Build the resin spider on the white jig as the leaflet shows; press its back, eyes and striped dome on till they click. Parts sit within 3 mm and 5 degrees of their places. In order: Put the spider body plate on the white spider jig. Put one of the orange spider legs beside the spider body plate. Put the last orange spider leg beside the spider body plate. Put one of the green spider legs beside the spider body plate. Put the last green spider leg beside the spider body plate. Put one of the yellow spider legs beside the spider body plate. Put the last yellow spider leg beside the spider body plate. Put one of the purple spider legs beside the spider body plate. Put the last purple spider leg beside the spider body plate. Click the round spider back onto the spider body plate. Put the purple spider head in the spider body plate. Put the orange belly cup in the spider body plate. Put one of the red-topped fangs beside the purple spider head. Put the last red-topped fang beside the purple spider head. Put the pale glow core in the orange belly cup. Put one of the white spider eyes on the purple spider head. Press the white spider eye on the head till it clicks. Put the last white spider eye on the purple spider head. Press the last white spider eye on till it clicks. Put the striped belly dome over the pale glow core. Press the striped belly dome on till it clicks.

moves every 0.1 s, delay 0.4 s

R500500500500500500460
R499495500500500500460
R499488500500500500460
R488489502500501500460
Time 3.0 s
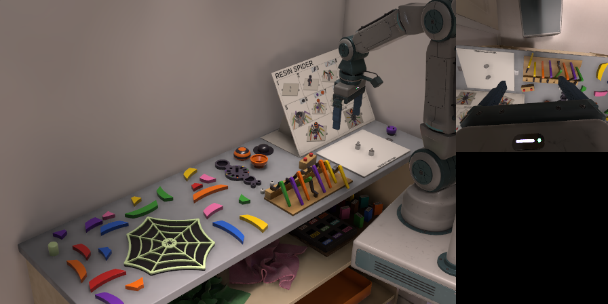C530 R593722682500600500437500423110e631620616

R473499504
R456512508500502500500
R447521510500502500500
R444526510500503500500
R442528509500503500500
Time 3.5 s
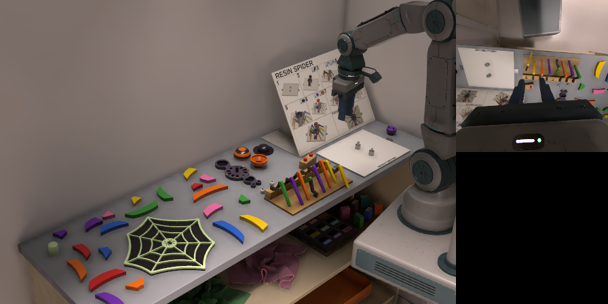C530 R590719682500600500436500423030e632620615

R442528510500504501500
R442527510500504501500
R442527510500504501500
R442527510501504501500
R442528510501504501500
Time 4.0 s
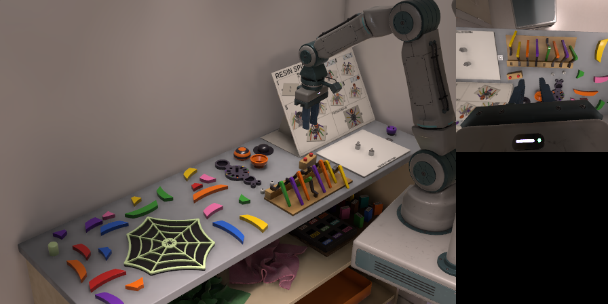C530 R564730688501600499433500426030e616625631

R443527510500503501500
R446526510500503500500
R451524509
R458524507501502501500
R466524506
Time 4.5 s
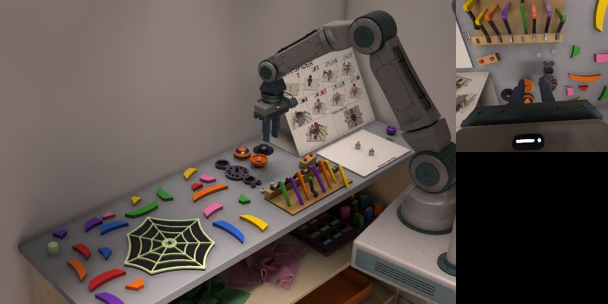C530 R535744693500600500428500431030e595638644

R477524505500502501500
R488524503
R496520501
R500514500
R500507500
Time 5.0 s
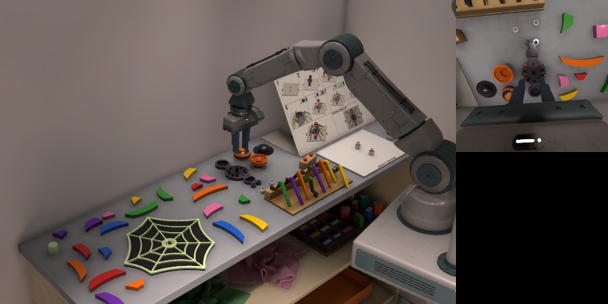C530 R513756697500600500425500433030e578656651

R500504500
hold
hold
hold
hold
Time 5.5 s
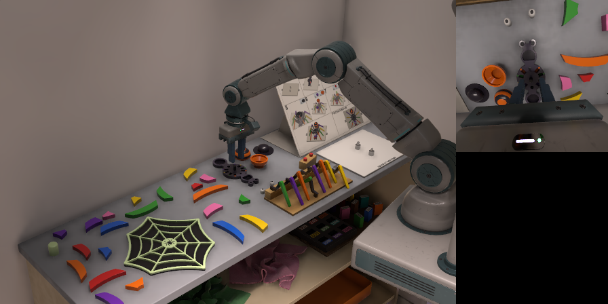C530 R511764697500600500425500434030e574662653

hold
R497500506
R493501512
R491507516
R490513515501500500500
R493519510
R497522504
R500519501
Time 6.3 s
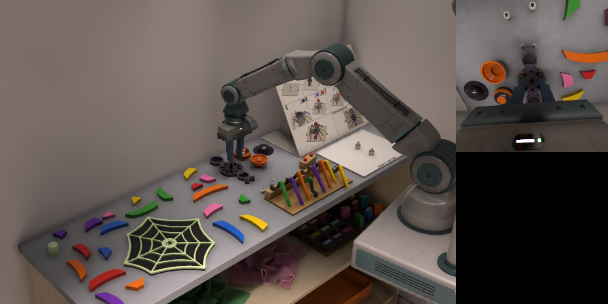C530 R509765700500600500425500434030e573664654

R501512500
R500506500
hold
hold
hold
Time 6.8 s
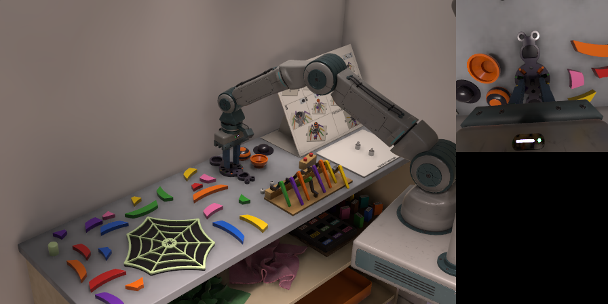C530 R507774704500600500425500434030e570673657

R500499500500500500470
hold
hold
hold
R500498500
R500491500
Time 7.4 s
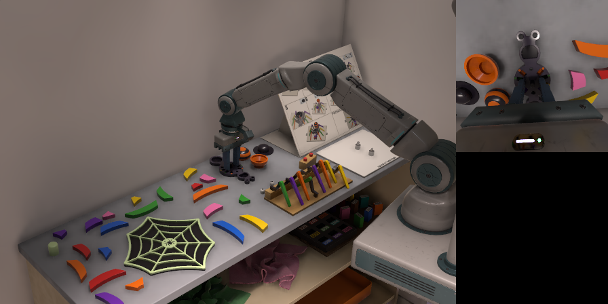C530 R507775704500600500425500434028e569673657

R500481500
R500468500
R502457500
R510448497
R521447492
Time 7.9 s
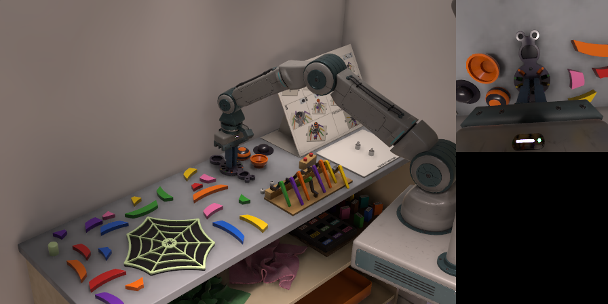C530 R507772704500600500425500434009e569673657

R538461487
R553479484
R563493489
R565497496
R566500503
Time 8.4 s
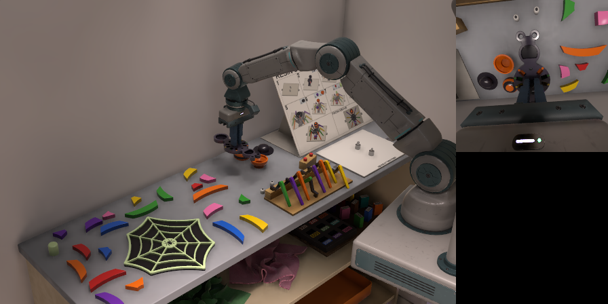C530 R512750702500600501425500434009e576660653

R566500507
R566500511
R565499513
R564500515
R564499516
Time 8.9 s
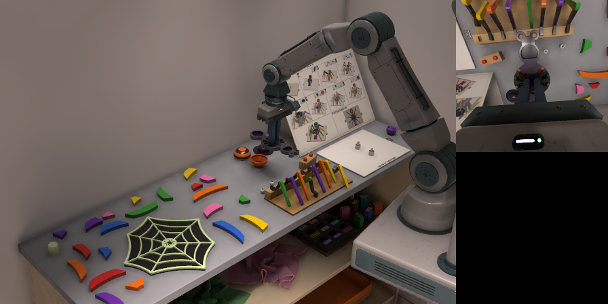C530 R544747698500600500425500434009e595640647

R563499517
R563499519
R562500522
R561500525
R558500530
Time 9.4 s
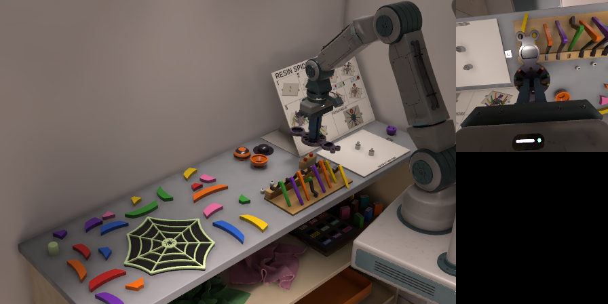C530 R577747705500600500425500434009e611633646

R554500534
R547504537
R538510536
R526520528
R515528518
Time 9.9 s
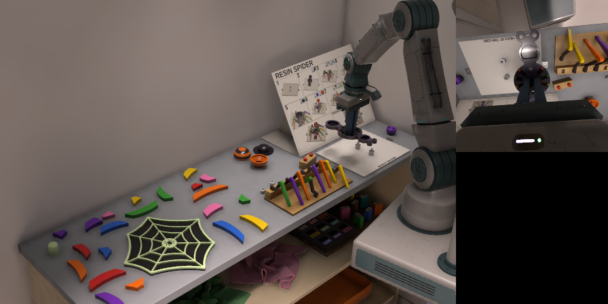C530 R607747717500600500425500434009e623632650

R506530507
R502526502
R500519500
R499512500
R499506499
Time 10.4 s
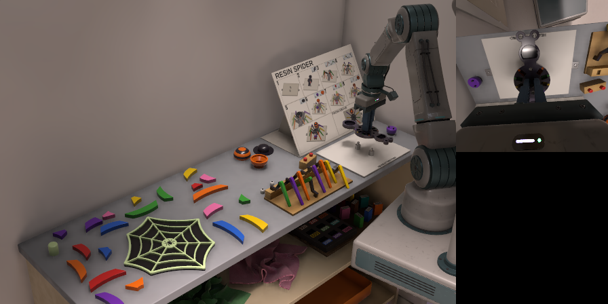C530 R622756730500600500425500434009e628639663

R500503499
hold
R500500500
hold
hold
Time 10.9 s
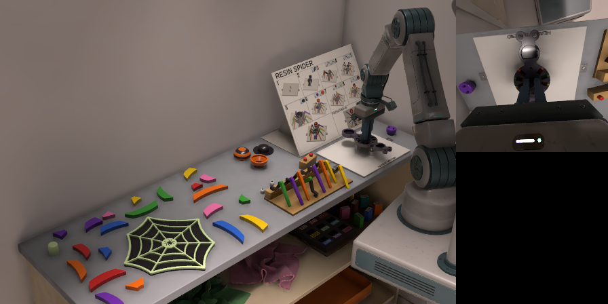C530 R622763730500600500425500434009e628643667

hold
R500500500
R500501500
R500503499
R499505499
R499505500
R500505500
R500504500
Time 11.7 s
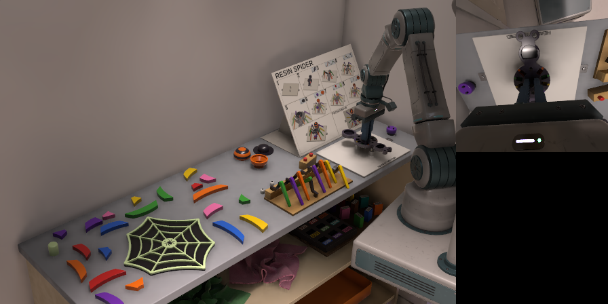C530 R622764730500600500425500434009e627643668

R500505500
R500505500
R500505500
R500504500
hold
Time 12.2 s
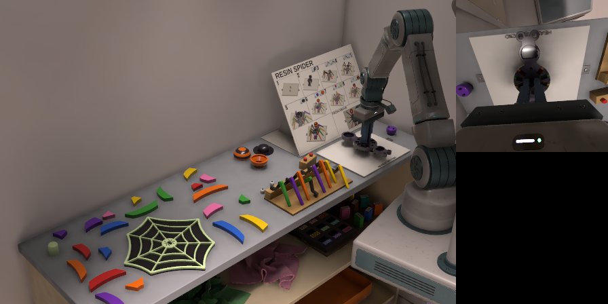C530 R622766730500600500425500434009e627644669

hold
hold
R500500500501500500511
hold
hold
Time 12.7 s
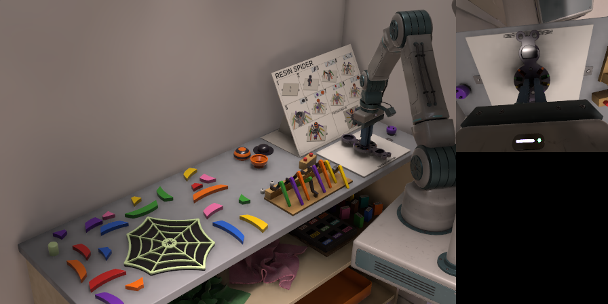C530 R622768730500600500425500434009e627645670

hold
R500496500
R500487500
R496477495
R488470487
R476470474
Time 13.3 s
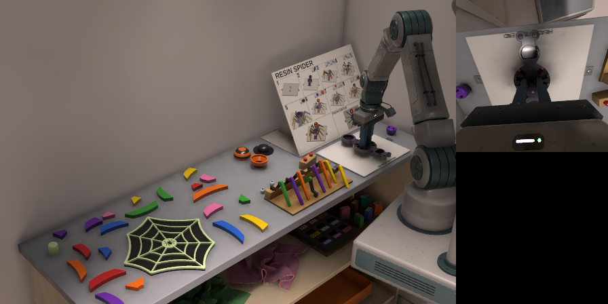C530 R622768730500600501425501434020e627645670

R465475462
R458481454499500500500
R456483451
R456484451
R456484451
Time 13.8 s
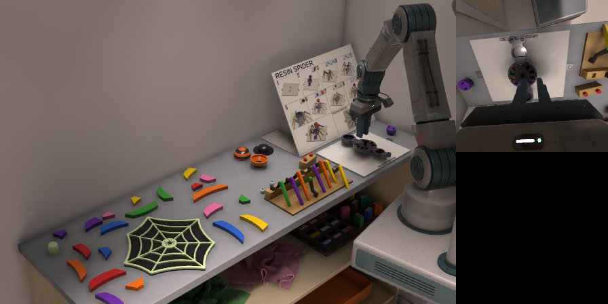C530 R616756723500600501425501434020e626638661

R457484453
R460485456
R464489461
R468495466
R476504474
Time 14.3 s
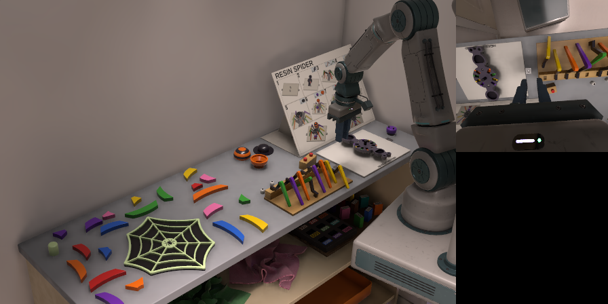C530 R593748699500600501425500434020e620629643

R487514485
R495518494
R499515499
R499509500
R500505500
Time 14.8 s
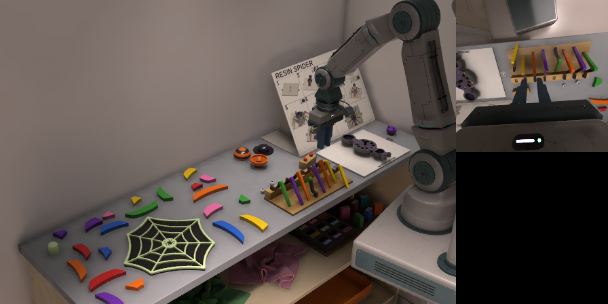C530 R577745683500600501425501434020e617625632

hold
hold
hold
hold
hold
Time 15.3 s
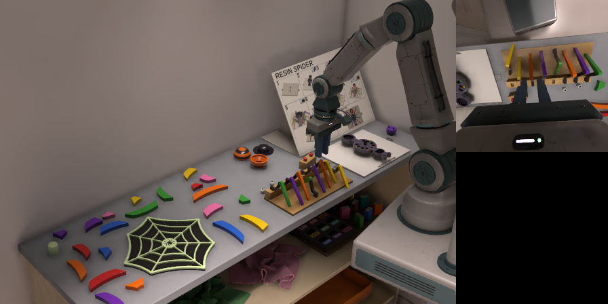C530 R576751682500600500425500434020e614627635

hold
R500507501
R501514501499500499500
R501520501
R500521501
R500518500
R500513500
hold
R500502500
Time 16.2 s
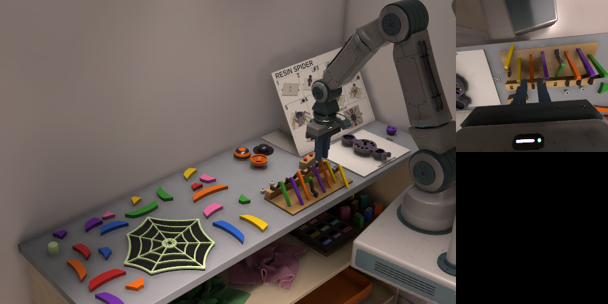C530 R577756682501600499425500434020e611629638

hold
hold
R500500500500501500480
hold
hold
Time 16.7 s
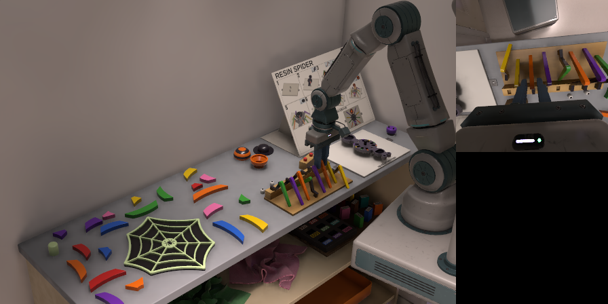C530 R577761682501600499425500434020e608631642

hold
R500495500
R500487500
R503475502500498500500
R509465506500495500500
R521465516500492500500
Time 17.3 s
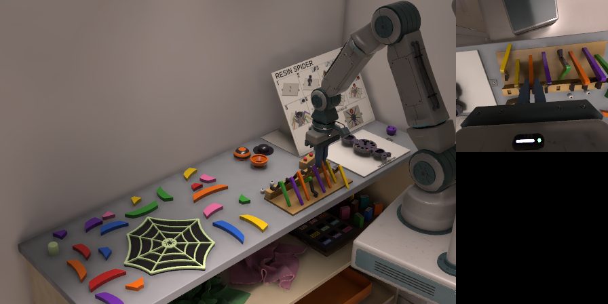C530 R577761682501600499424500435008e608631642

R537477528500488500500
R549490537500485500500
R554497541500483500500
R555499541500482499500
R555500540500481499500
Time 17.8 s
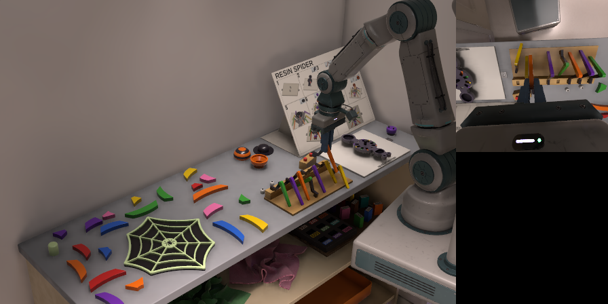C530 R582748686501600500430500429008e616627635

R555500541500481499500
R554500541501481500500
R552500539501483500500
R549500536500485500500
R544503532500488499500
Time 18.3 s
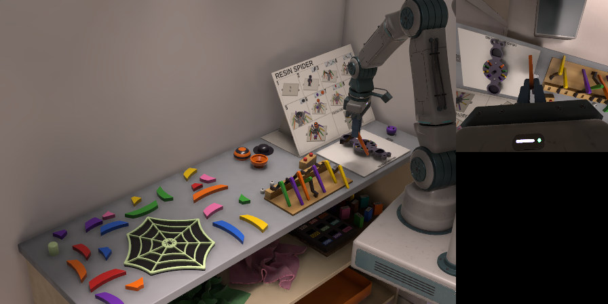C530 R609746706501600499454499411008e626628643

R537509527500490499500e518513522
R525516519501493499500
R513521510501496500500
R503521503
R500516500
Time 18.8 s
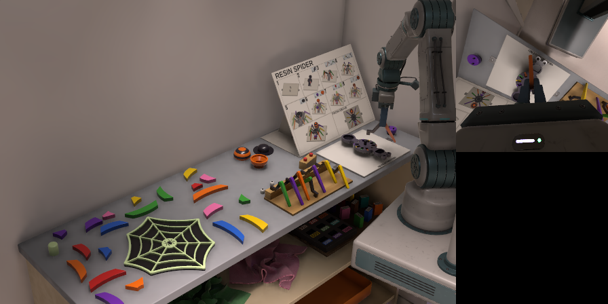C530 R634747724501600499479499402008e635633654

R500510500
R500504500500500500500
hold
R500500500
hold
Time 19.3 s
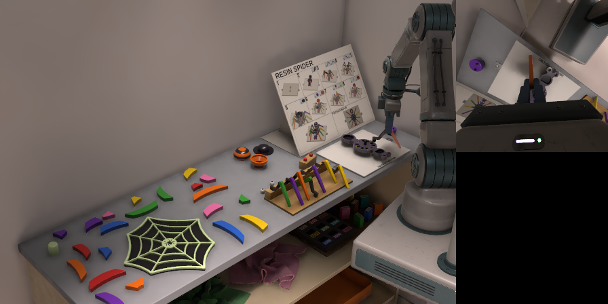C530 R639756728501600500484500401008e639638662

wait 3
R500501499
R500503499
R500505499
R500506500
R500505500
R500504500
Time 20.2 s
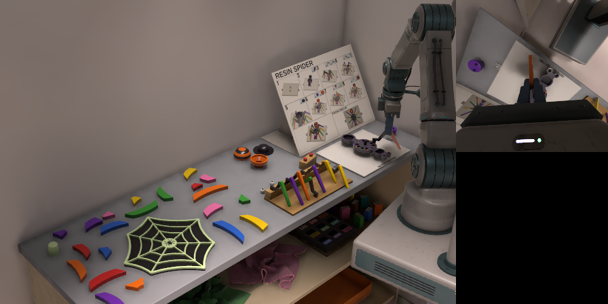C530 R639757727501600500484500401008e639638663

R500504500
R500504500
R500504500
R500504500
R500503500
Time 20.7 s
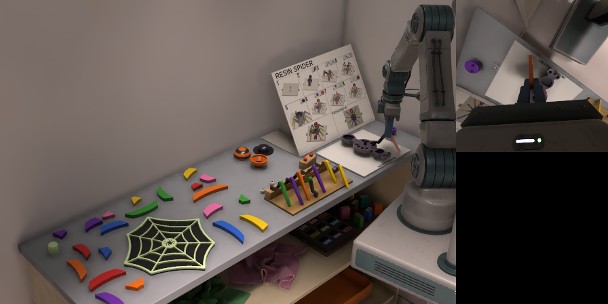C530 R639759727501600500484500401008e639639664

R500502500
hold
hold
R500500500500500500512
hold
